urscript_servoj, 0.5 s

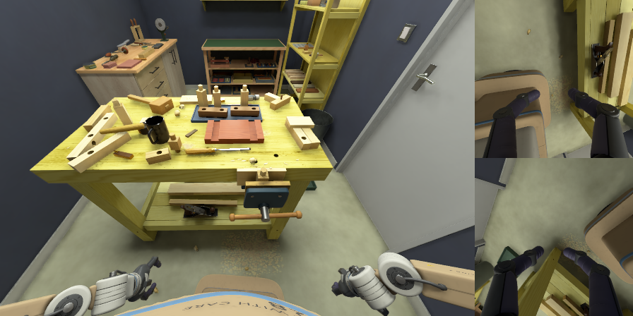R joints 34 55 -95 108 -38 -59 -8, 208 -367 636, 18 -21 -96, -62 74 -28, 32, tips 0 -25 146, 0 24 146. L joints -5 56 -66 110 3 -51 -106, 177 322 620, 28 0 -96, 96 0 28, 46, tips 0 31 146, 0 -31 146. Torso joints 491. Base. Head 4 46. Camera 100 8 1361, 69 4 -72, 7 -100 0
servoj([0.5962, 0.9552, -1.6597, 1.8794, -0.6574, -1.0322, -0.1478]) # right
rq_move(191) # right
set_thumb([0.000, -0.025, 0.146]) # right
set_index([0.000, 0.024, 0.146]) # right
servoj([-0.0853, 0.9756, -1.1441, 1.9167, 0.0491, -0.8916, -1.8472]) # left
rq_move(163) # left
set_thumb([0.000, 0.031, 0.146]) # left
set_index([0.000, -0.031, 0.146]) # left
set_torso([0.491])
set_base([0.000, 0.000, 0.0000])
set_head([0.0667, 0.7989])

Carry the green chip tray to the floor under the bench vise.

servoj([0.5964, 0.9582, -1.6624, 1.8785, -0.6504, -1.0303, -0.1528]) # right
rq_move(190) # right
set_thumb([0.000, -0.025, 0.147]) # right
set_index([0.000, 0.024, 0.147]) # right
servoj([-0.0855, 0.9743, -1.1452, 1.9189, 0.0512, -0.8942, -1.8491]) # left
set_base([0.002, -0.056, 0.0802])
